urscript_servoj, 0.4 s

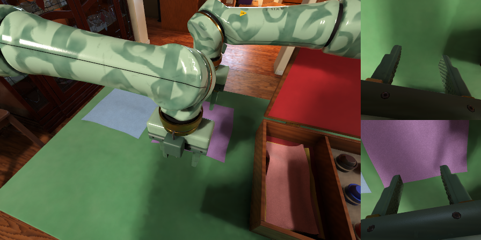R joints 115 24 -104 89 -109 98 -122, 549 -102 146, 1 0 -100, -42 -91 -1, 56. L joints 117 8 -99 111 128 -95 105, 379 -26 148, 1 0 -100, -42 -91 -1, 56. Torso joints 237. Base. Head -6 49. Camera 189 -7 488, 66 -7 -75, -10 -100 0
servoj([1.9985, 0.4226, -1.8074, 1.5508, -1.9044, 1.7055, -2.1338]) # right
rq_move(126) # right
servoj([2.0341, 0.1403, -1.7220, 1.9427, 2.2411, -1.6526, 1.8293]) # left
rq_move(124) # left
set_torso([0.237])
set_base([0.000, 0.000, 0.0000])
set_head([-0.0982, 0.8499])

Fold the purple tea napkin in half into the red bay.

servoj([1.9987, 0.4263, -1.8068, 1.5550, -1.9047, 1.7043, -2.1326]) # right
servoj([2.0353, 0.1369, -1.7222, 1.9416, 2.2420, -1.6529, 1.8314]) # left
set_base([0.016, 0.035, 0.0013])
